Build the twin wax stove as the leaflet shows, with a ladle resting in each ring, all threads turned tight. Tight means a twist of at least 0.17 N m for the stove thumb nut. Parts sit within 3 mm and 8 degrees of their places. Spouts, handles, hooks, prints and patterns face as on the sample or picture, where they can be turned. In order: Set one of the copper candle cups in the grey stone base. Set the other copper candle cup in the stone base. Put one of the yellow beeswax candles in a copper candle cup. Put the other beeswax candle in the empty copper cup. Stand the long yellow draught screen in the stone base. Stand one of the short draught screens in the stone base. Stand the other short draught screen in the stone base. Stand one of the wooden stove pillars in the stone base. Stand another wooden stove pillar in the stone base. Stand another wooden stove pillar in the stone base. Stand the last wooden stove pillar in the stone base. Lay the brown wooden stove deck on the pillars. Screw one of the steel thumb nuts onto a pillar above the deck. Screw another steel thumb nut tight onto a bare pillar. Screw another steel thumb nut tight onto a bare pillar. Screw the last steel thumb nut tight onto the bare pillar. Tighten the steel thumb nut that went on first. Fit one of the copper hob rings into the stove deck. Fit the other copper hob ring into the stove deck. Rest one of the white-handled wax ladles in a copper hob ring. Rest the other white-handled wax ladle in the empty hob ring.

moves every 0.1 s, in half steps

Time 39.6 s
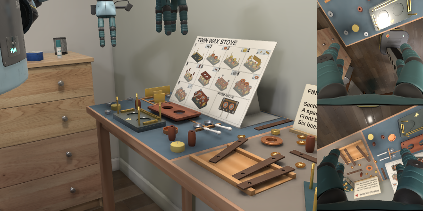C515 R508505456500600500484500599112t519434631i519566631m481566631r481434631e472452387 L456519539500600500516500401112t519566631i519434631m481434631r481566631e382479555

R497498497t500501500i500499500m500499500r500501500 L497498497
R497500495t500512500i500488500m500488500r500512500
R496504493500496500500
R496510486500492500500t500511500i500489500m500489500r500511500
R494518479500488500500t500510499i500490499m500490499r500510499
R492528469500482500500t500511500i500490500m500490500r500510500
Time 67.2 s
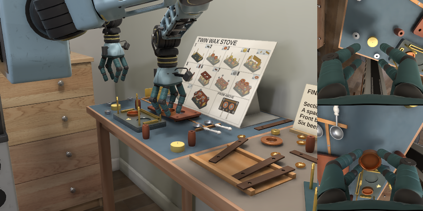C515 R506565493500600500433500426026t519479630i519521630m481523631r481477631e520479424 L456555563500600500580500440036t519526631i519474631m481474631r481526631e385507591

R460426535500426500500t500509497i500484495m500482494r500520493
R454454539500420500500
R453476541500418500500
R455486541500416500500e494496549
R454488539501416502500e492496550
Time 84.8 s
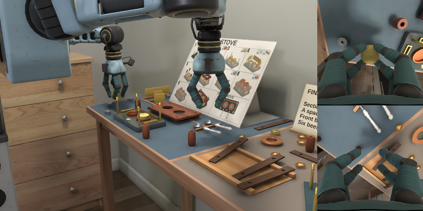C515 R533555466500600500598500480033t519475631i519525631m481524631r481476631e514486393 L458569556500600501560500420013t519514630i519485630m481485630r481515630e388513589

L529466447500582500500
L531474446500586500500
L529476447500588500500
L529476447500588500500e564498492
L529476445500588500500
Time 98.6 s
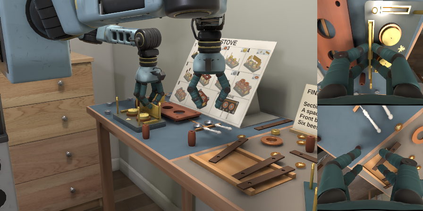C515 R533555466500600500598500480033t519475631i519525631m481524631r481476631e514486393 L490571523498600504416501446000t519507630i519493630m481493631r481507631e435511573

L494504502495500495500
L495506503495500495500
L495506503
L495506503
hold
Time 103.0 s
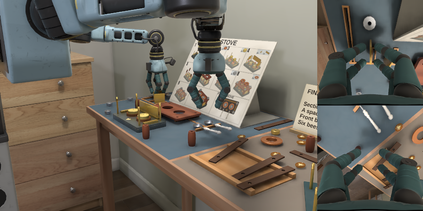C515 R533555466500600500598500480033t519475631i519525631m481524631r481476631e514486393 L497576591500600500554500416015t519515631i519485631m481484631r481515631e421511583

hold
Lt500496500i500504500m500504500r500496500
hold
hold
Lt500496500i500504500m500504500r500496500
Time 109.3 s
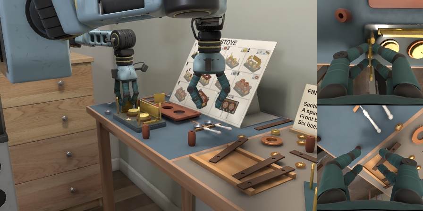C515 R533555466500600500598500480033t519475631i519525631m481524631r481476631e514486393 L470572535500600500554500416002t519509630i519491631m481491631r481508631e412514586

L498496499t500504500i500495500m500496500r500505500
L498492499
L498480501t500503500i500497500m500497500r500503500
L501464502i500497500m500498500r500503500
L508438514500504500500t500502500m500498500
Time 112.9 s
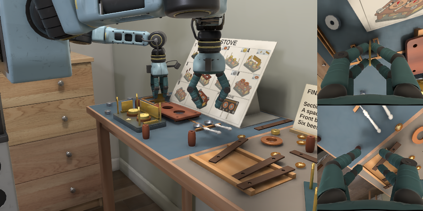C515 R533555466500600500598500480033t519475631i519525631m481524631r481476631e514486393 L499576578500600500524500403001t519508632i519491632m481491632r481509632e422512582

Lt500494497i500509496m500508496r500492496
Lt500490494i500516491m500515491r500485491
Lt500487493i500520489m500520489r500481489
Lm500519490
Lr500482491
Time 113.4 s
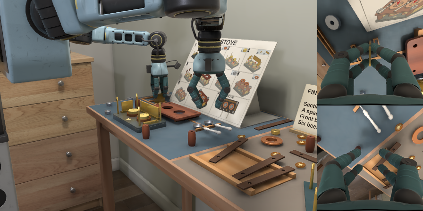C515 R533555466500600500598500480033t519475631i519525631m481524631r481476631e514486393 L499576578500600500524500403000t519507630i519492631m481493631r481507631e422512582

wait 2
L498482499
L498464494
L495444466500496500500
L491432434500492500500
L489428404500488500500
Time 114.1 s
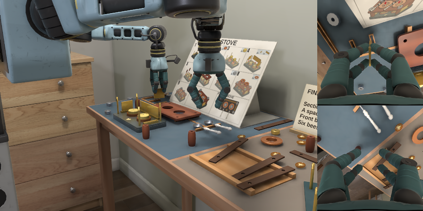C515 R533555466500600500598500480033t519475631i519525631m481524631r481476631e514486393 L498570576500600500525500403000t519507630i519492631m481493631r481507631e422509583

L489430385498486501500
L488434377498486501500
L486436374498484501500
L486436374498484501500
L486436374499484502500
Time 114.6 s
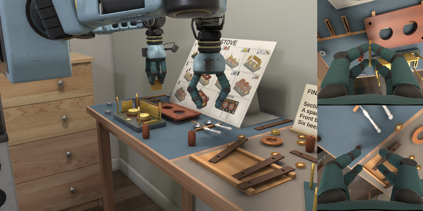C515 R533555466500600500598500480033t519475631i519525631m481524631r481476631e514486393 L496555550501600500536500407000t519507630i519492631m481493631r481507631e426506581

L487436373499484502500
L486438374501484502500
L487438373500486500500e559464458
L486440374500486500500e560450453
L485454372498484501500e557456450
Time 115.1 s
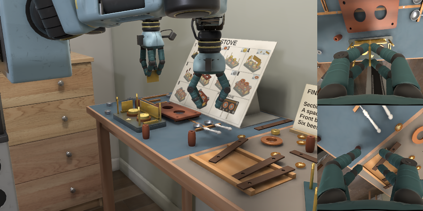C515 R533555466500600500598500480033t519475631i519525631m481524631r481476631e514486393 L494543526500600501545500411000t519507630i519492631m481493631r481507631e438500574

L485480372498484501500
L488526390498486501500
L490572416498490501500
L491608451t500489495
L494620477
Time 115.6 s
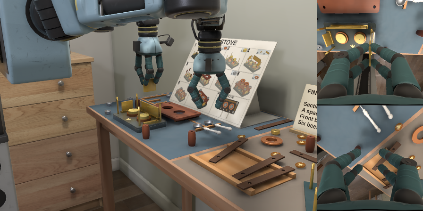C515 R533555466500600500598500480033t519475631i519525631m481524631r481476631e514486393 L492549502499600500554501416000t519507630i519492631m481493631r481507631e447501563

L494604493
L496578499
L496544501499500498500
hold
hold
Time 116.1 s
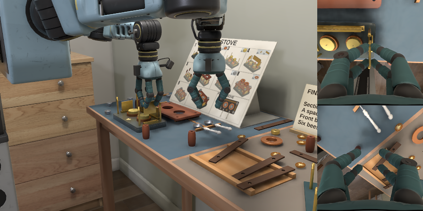C515 R533555466500600500598500481033t519475631i519525631m481524631r481476631e514486393 L492564501500600500554500416000t519507630i519492631m481493631r481507631e446508562

hold
hold
L500508500497500505500
L502518501492500510500
L502526501489500515500
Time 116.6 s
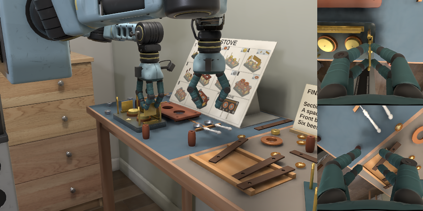C515 R533555466500600500598500480033t519475631i519525631m481524631r481476631e514486393 L492566501496600498554500416000t519507630i519492631m481493631r481507631e446509562

L503528503489500515500
L501522502
L498516501
L498510501
L499506502500500500500
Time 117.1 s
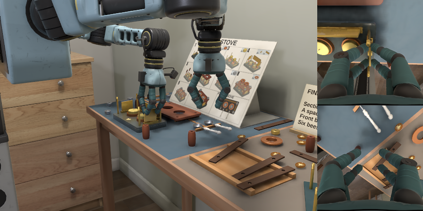C515 R533555466500600500598500481033t519475631i519525631m481524631r481476631e514486393 L492570501491599494554500416000t519507630i519492631m481493631r481507631e446512561

L501504504
L503502503
L503500503
hold
L499500502504500493500
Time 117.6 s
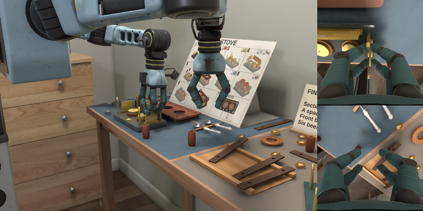C515 R533555466500600500598500480033t519475631i519525631m481524631r481476631e514486393 L493571502490599494554500416000t519507630i519492631m481493631r481507631e446512561

L494502500507500488500
L491504498508500483500
L489504497509500485500
L491504496506500490500
L493504498
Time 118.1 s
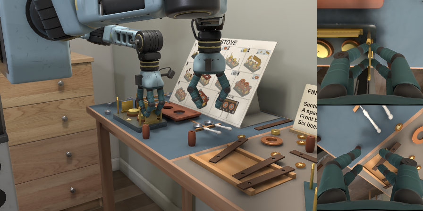C515 R533555466500600500598500481033t519475631i519525631m481524631r481476631e514486393 L492572501500600499554500416000t519507630i519492631m481493631r481507631e445511562

L494504500501500498500
L496502499
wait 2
Lt500494498i500510495m500509496r500491496
L496498501t499500500i500501500m500501500r500501500
L496496501t500502500i500498500m500498500r500502500
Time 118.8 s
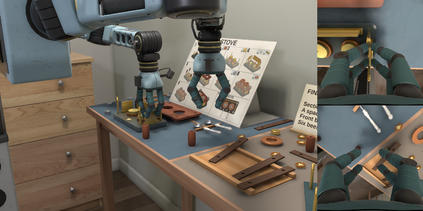C515 R533555466500600500598500481033t519475631i519525631m481524631r481476631e514486393 L492572501500600500554500416000t519507631i519492631m481492631r481508631e445511562

L496496501t500504500i500496500m500496500r500504500
L498494501t500507500i500493500m500493500r500506500
L498492501t500507500m500493500r500506500
L498480501t500505500m500495500r500504500
L495464505500502500500t500505500i500495500m500495500r500505500
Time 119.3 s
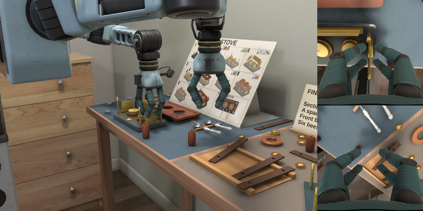C515 R533555466500600500598500480033t519475631i519525631m481524631r481476631e514486393 L492571501500600500554500416014t519515631i519485631m481485631r481515631e445511562

L490442523500512500500t500509500i500491500m500491500r500509500
L482428548500522500500
L470438582500538500500
L460458610500550500500
L454478626501558502500
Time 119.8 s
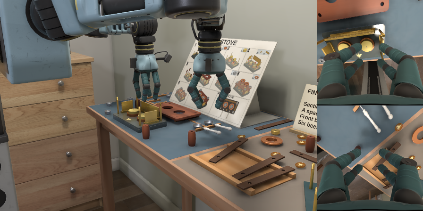C515 R533555466500600500598500481033t519475631i519525631m481524631r481476631e514486393 L488559512501600499538499407032t519524631i519476631m481476631r481523631e439505572

L454486632501562502500
L454488632502562501500
L454490632502562499500
L453492630502562499500
L455500628500560500500
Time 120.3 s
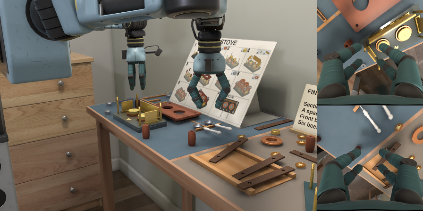C515 R533555466500600500598500480033t519475631i519525631m481524631r481476631e514487393 L479557539501600500494500400032t519524631i519476631m481476631r481524631e418502586

L459530612501552502500
L467560589501542502500
L479572555502526501500
L488562526502514499500
L494538508
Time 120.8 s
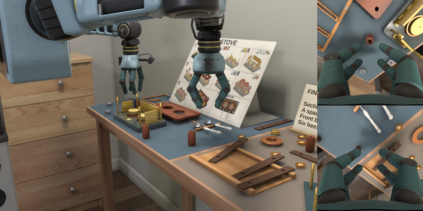C515 R533555466500600500598500480033t519475631i519525631m481524631r481476631e514487393 L473566557500600499467499406032t519524631i519476631m481476631r481524631e405504590

L498518501
hold
hold
hold
L500514500
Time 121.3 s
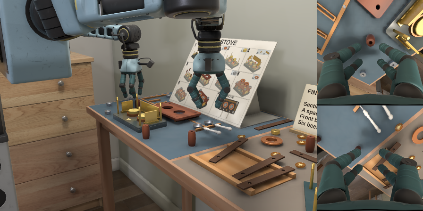C515 R533555466500600500598500480033t519475631i519525631m481524631r481476631e514487393 L473569557500600500466500406032t519524631i519476631m481476631r481524631e405505590

L500530500501500502500
L500540500
L499538498
L498526499
hold
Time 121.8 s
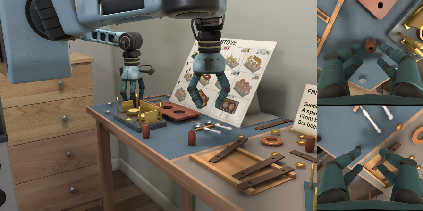C515 R533555466500600500598500481033t519475631i519525631m481524631r481476631e514487393 L474576557499600500466500406032t519524631i519476631m481476631r481524631e406507589

hold
Lt500494500i500507500m500506500r500494500
Lt500497500i500503499m500503499r500498499
Lt500495499i500509498m500509498r500491498
Lt500495500i500506500m500505500r500495500
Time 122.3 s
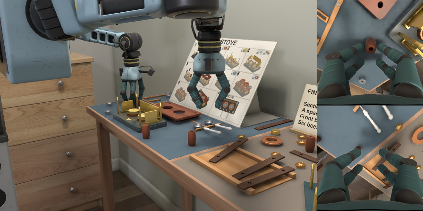C515 R533555466500600500598500480033t519475631i519525631m481524631r481476631e514487393 L474576557499600500466500406022t519520631i519482630m481481630r481519630e406508589

Li500504500
Li500503501m500503501r500497501
Lt499500500i500501500r500499500
Lt500496498i500508497m500507497r500493497
Lt500491496i500516493m500513494r500487494
Lt500487495i500520491m500517492r500483492
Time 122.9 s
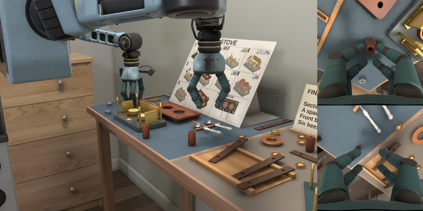C515 R533555466500600500598500480033t519475631i519525631m481524631r481476631e514487393 L474576557499600500466500406016t519517630i519485631m481489629r481511629e406508589

Lm500513494r500487494
hold
Lt500488496r500492497
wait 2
L499486498
L499470498
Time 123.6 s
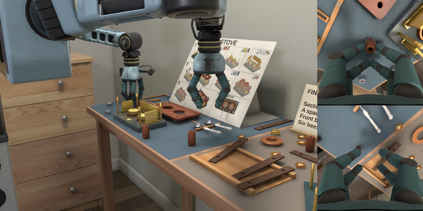C515 R533555466500600500598500480033t519475631i519525631m481524631r481476631e514487393 L474575557499600500466500406015t519516630i519485630m481494627r481506627e406507589

L499440496
L498416492502502499500
L498400476500506500500
L499398457500512500500
L500412436500518500500
